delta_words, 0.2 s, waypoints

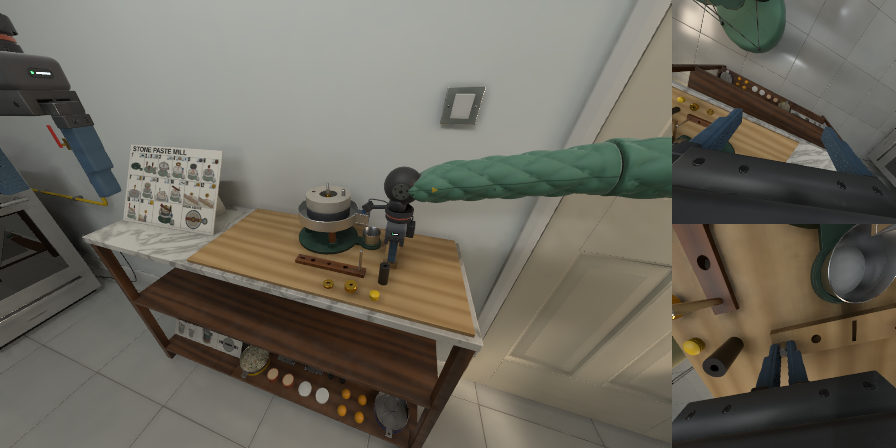R 159 400 499, 0 100 -1, 31 1 95, 10. L -324 93 248, 0 100 0, -100 0 6, 110. Camera 447, 0 51 86, 100 0 0

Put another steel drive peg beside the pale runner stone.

R left 1 up 13 tipaway 0 close 10 L right 0 tipaway 0
